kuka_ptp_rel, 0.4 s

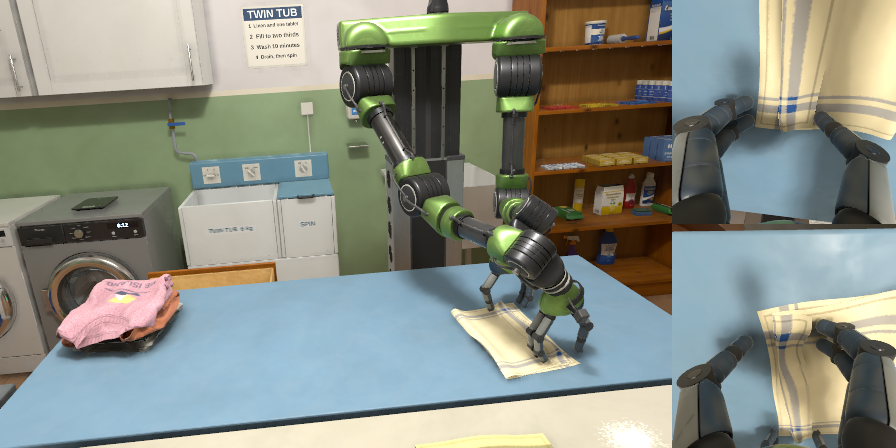R joints -22 39 49 41 -75 100, 649 84 871, 4 4 -100, 8 -100 -3, 70, tips 0 -44 145, 12 43 146, -12 43 147. L joints -15 -3 110 35 -92 116, 433 65 872, 0 3 -100, 9 -100 -3, 66, tips 0 42 145, 12 -41 147, -12 -40 146. Torso joints 668. Base. Camera 1482 -430 1458, -95 7 -31, 9 99 -6

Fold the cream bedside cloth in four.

R: PTP_REL {A1 0.06, A2 -0.01, A3 0.02, A4 0.01, A5 -0.04, A6 -0.04}
R: GRIP(56.2)
R: SET_thumb({thumb_x 0.0, thumb_y 6.7, thumb_z 0.0})
R: SET_index({index_x 0.0, index_y -6.4, index_z 0.0})
R: SET_middle({middle_x 0.0, middle_y -6.3, middle_z 0.0})
L: GRIP(52.2)
L: SET_thumb({thumb_x 0.0, thumb_y -6.7, thumb_z 0.0})
L: SET_index({index_x 0.0, index_y 6.1, index_z 0.0})
L: SET_middle({middle_x 0.0, middle_y 6.3, middle_z 0.0})
